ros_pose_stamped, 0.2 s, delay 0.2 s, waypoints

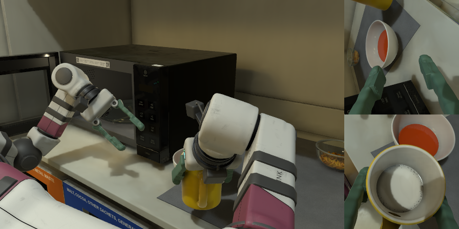R 437 -286 108, 47 48 -73, 71 -71 -1, 81. L 470 -48 117, 24 -75 -61, -69 32 -66, 52. Camera -7 -581 400, 73 61 -31, 64 -77 0
right_pose: {position: {x: 0.4367, y: -0.2857, z: 0.1075}, orientation: {x: -0.861, y: -0.355, z: -0.335, w: 0.144}}
right_gripper: {position: 0.0812}
left_pose: {position: {x: 0.4697, y: -0.0481, z: 0.1170}, orientation: {x: 0.390, y: -0.809, z: 0.435, w: 0.062}}
left_gripper: {position: 0.0518}

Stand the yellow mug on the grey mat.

right_pose: {position: {x: 0.4804, y: -0.3535, z: 0.0975}, orientation: {x: -0.877, y: -0.315, z: -0.342, w: 0.124}}
right_gripper: {position: 0.0722}
left_pose: {position: {x: 0.4927, y: -0.1069, z: 0.1170}, orientation: {x: 0.296, y: -0.874, z: 0.386, w: -0.013}}
